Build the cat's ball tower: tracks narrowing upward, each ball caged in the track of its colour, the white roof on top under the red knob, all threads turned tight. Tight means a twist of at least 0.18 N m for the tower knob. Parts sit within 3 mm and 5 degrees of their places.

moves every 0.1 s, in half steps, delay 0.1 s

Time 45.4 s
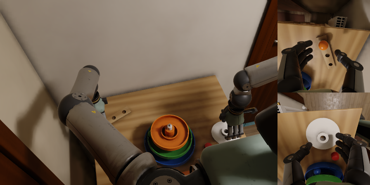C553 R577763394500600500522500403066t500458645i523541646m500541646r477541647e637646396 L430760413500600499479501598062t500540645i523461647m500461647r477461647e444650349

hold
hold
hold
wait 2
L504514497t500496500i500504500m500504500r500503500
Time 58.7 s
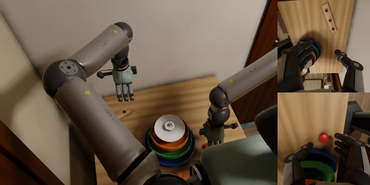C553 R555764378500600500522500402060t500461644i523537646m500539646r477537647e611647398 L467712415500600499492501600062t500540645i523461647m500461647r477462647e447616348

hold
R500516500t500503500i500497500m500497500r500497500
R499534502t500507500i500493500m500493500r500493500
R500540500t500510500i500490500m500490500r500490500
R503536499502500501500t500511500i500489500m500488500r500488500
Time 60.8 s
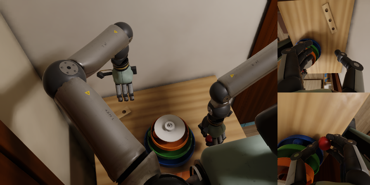C553 R553753379500600500571500429030t500478644i523515645m500526647r477512645e608635398 L467712415500600499492501600062t500540645i523461647m500461647r477462647e447616348

R449430506500410500500e455434482
R441434508500408500500e453434478
R436436508500406500500
R434440507500408500500
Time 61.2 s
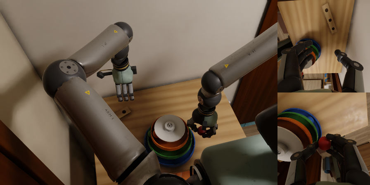C553 R542737380500600500599500490030t500478644i523515645m500526647r477512645e599620394 L467712415500600499492501600062t500540645i523461647m500461647r477462647e447615348

R430448507502410501500
R427460508502410501500
R424476509500412500500
R428492510500418500500
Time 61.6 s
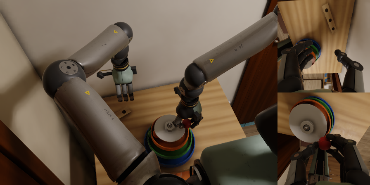C553 R526726382500600500583500556030t500478644i523515645m500526647r477512645e587610387 L467712415500600499492501600062t500540645i523461647m500461647r477462647e447616348

R441502508501422503500e450512479
R458506506501430503500e471528495
R481504501502458501500e486528504
Ri500498500m500485496r500499500e495512502
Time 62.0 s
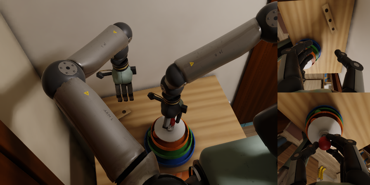C553 R512726384500600500538500592030t500478644i523515645m500526647r477512645e576612382 L467712415500600499492501600062t500540645i523461647m500461647r477462647e447616348

hold
hold
hold
hold
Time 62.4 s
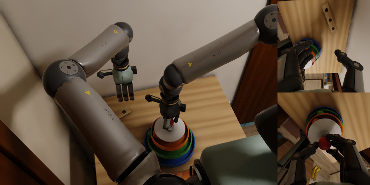C553 R511727384500600500533500595029t500478644i523515645m500526647r477512645e575613382 L467712415500600499492501600062t500540645i523461647m500461647r477462647e447616348

R504504500
R507510499
R505510498
R504508497
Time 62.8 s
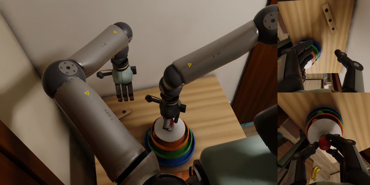C553 R512728384500600501533499594029t500478644i523515645m500526647r477512645e575613383 L467712415500600499492501600062t500540645i523461647m500461647r477462647e447616348

R504508497
R504510497
R502512496
R501510498500502500500
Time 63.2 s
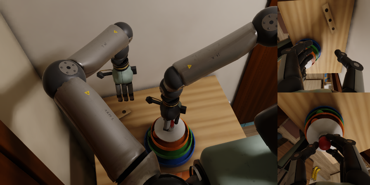C553 R512730384500600500533500594029t500478644i523515645m500526647r477512645e575615383 L467712415500600499492501600062t500540645i523461647m500461647r477462647e447616348

R503506499500512500500
R501500498499530502500
R501500498499566502500
R501500498497598501500
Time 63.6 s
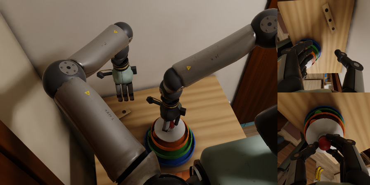C553 R512732384500600500543500590030t500478644i523514645m500525647r477512645e575617384 L467712415500600499492501600062t500540645i523461647m500461647r477462647e447616348

R500500500497612501500
R500500500500616500500
R502500501500616500500
R502500501499614502500
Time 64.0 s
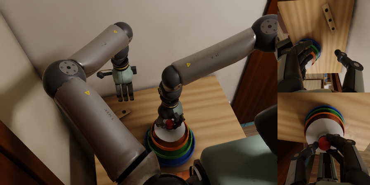C553 R511732385500600500595500532030t500478644i523514645m500525647r477512645e577625387 L467712415500600499492501600062t500540645i523461647m500461647r477462647e447616348

R504500502499616502500
R504500502499616502500e508526507
R504500502499618502500e503514504
R504500500500614500500e500502500
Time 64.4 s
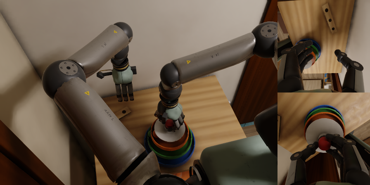C553 R511732385500600500585500448030t500478645i523514645m500525647r477512645e579632389 L467712415500600499492501600062t500540645i523461647m500461647r477462647e447616348

R506500501500616500500e500502500
R506500501499614502500e502502501
R506500501499614502500e504502502
R507500499500614500500e500502500
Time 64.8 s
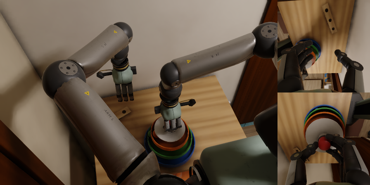C553 R511732386500600500515500401030t500478645i523514645m500525647r477512645e580632390 L467712415500600499492501600062t500540645i523461647m500461647r477462647e447615348

R507500499500614500500e500502500
R506500497500616500500e500502500
R506500497499616502500e500500500
R506500497497614501500e502504501
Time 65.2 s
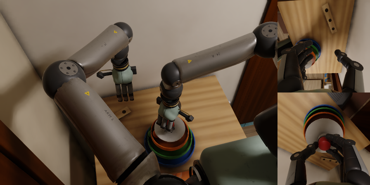C553 R512732386500600500434500425029t500478645i523514645m500525647r477512645e580632390 L467712415500600499492501600062t500540645i523461647m500461647r477462647e447616348

R506500497498616499500e500502500
R505498496500616500500e496502498
R503500495500616500500e497504501
R503500495498616499500e497508501
